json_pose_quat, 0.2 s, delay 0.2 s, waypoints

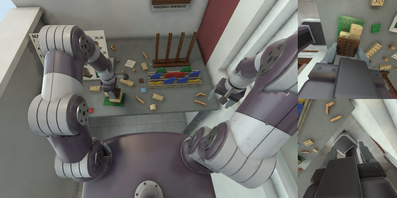R 281 -342 219, 1 0 -100, -58 -82 0, 71. L 434 170 96, 0 0 -100, 99 -15 0, 63. Base. Camera 6 -4 789, 47 -3 -88, -6 -100 0
{"right": {"position": [0.281, -0.342, 0.219], "rotation": [0.000, 0.953, -0.303, 0.006], "gripper": 0.071}, "left": {"position": [0.434, 0.170, 0.096], "rotation": [0.001, 0.759, 0.651, -0.001], "gripper": 0.063}, "base": [0.000, 0.000, 0.000]}

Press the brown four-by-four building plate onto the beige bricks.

{"right": {"position": [0.281, -0.343, 0.219], "rotation": [0.000, 0.952, -0.306, 0.006]}, "left": {"position": [0.435, 0.171, 0.085], "rotation": [0.000, 0.763, 0.647, -0.001], "gripper": 0.053}}
